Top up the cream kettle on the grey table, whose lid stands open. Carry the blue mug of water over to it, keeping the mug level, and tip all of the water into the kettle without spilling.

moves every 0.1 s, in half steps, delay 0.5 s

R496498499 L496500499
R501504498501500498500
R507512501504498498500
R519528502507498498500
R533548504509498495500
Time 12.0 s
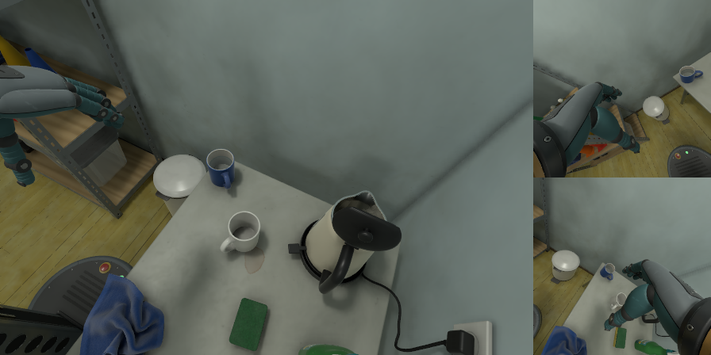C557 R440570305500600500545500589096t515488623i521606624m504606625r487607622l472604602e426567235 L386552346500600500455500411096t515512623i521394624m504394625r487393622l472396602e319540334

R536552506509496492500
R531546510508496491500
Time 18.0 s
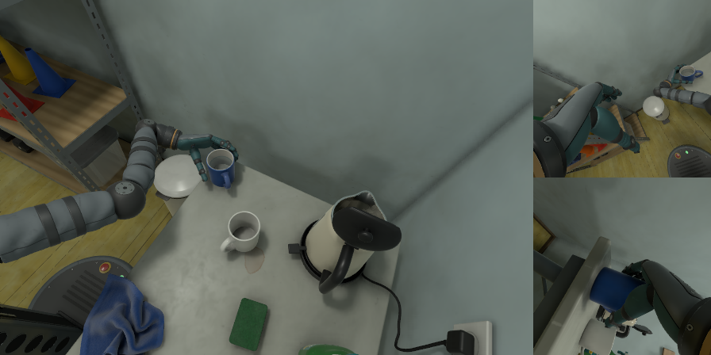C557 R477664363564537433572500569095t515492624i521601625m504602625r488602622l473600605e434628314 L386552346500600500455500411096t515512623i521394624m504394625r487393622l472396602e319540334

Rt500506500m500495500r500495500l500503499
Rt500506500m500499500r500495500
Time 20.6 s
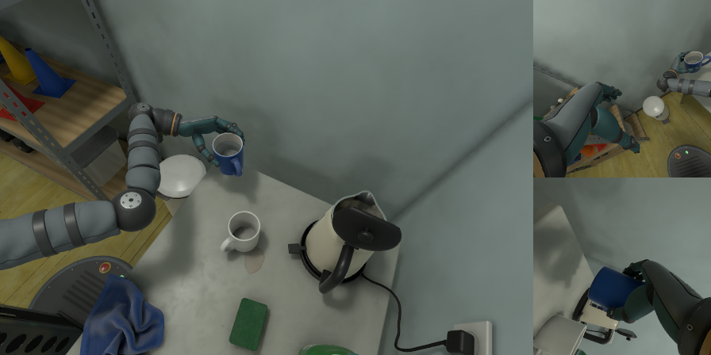C557 R487636357572538442563500578070t517507625i521591625m504592625r487591622l473591609e446616301 L386552346500600500455500411096t515512623i521394624m504394625r487393622l472396602e319540334

R574446454498488499500t496547488i500474498m501485499l501500500
R576452454501488498500
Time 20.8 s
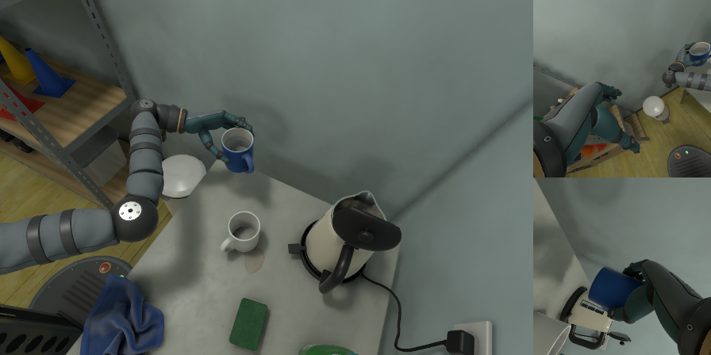C557 R494628353575538446558501581070t517507625i521591625m504592625r487591622l473591609e449611294 L386552346500600500455500411096t515512623i521394624m504394625r487393622l472396602e319540334

R578456452501490498500
R579460451501490498500
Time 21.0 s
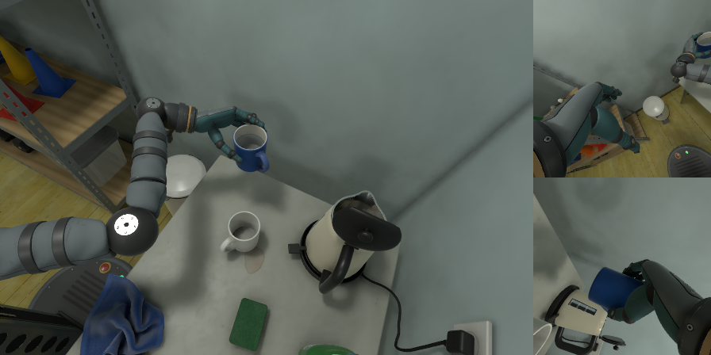C557 R502621349578538450554500584070t517507625i521591625m504592625r487591622l473591609e451608287 L386552346500600500455500411096t515512623i521394624m504394625r487393622l472396602e319540334

R580468452501492498500
R582474450500492500500
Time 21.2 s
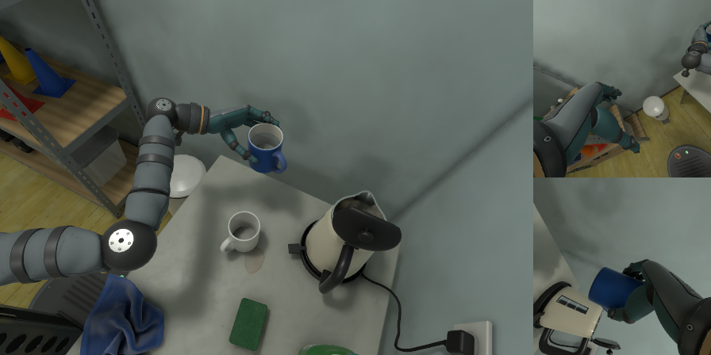C557 R511616344580537454550501587070t516507625i521591625m504592625r488591622l473591608e452606281 L386552346500600500455500411096t515512623i521394624m504394625r487393622l472396602e319540334

R576480454t500547488i499475498l499500500
R568484458500496497500
